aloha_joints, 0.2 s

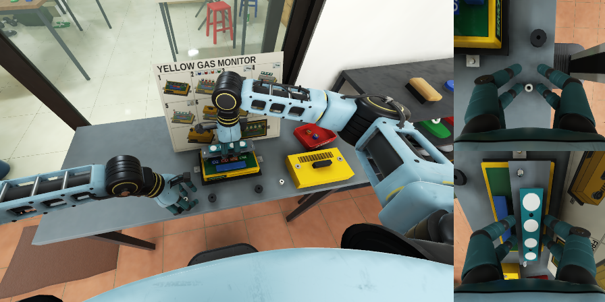R joints 74 31 -80 103 77 -95 70, 442 -79 83, 0 0 -100, 100 0 0, 38, tips 19 -26 130, 19 28 131, -19 27 131, -19 -27 131. L joints 73 57 -102 132 -108 51 -103, 321 68 24, 1 -46 -89, -100 -2 0, 23, tips 19 19 131, 19 -19 131, -19 -19 131, -19 20 131. Torso joints 683. Base. Head -11 56. Camera 123 -13 551, 55 -11 -83, -19 -98 0
[1.281, 1.000, -1.772, 2.308, -1.892, 0.893, -1.797, 0.20, 0.019, 0.019, 0.131, 0.019, -0.019, 0.131, -0.019, -0.019, 0.131, -0.019, 0.020, 0.131, 1.286, 0.545, -1.393, 1.799, 1.338, -1.651, 1.218, 0.34, 0.019, -0.026, 0.130, 0.019, 0.028, 0.131, -0.019, 0.027, 0.131, -0.019, -0.027, 0.131, 0.683, 0.000, 0.000, 0.000, -0.191, 0.978]

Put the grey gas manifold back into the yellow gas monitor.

[1.278, 0.999, -1.773, 2.306, -1.895, 0.889, -1.799, 0.21, 0.019, 0.019, 0.131, 0.019, -0.019, 0.131, -0.019, -0.019, 0.132, -0.019, 0.019, 0.131, 1.283, 0.547, -1.397, 1.797, 1.335, -1.646, 1.216, 0.21, 0.019, -0.007, 0.124, 0.019, -0.002, 0.120, -0.019, -0.003, 0.119, -0.019, 0.002, 0.120, 0.683, 0.000, 0.000, 0.000, -0.192, 0.978]
